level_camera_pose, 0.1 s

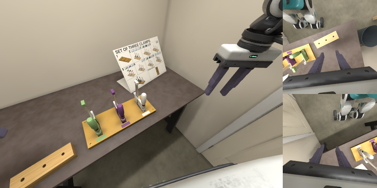R 289 264 269, 0 100 1, -100 0 4, 50. L -420 269 100, 0 100 0, -93 0 -37, 50. Base. Camera 1337, 0 72 70, 100 0 0
R572566317500600501400500504050 L395567275500600500407500463050 B500500500

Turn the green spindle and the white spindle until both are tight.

R575567317501600501400501493050
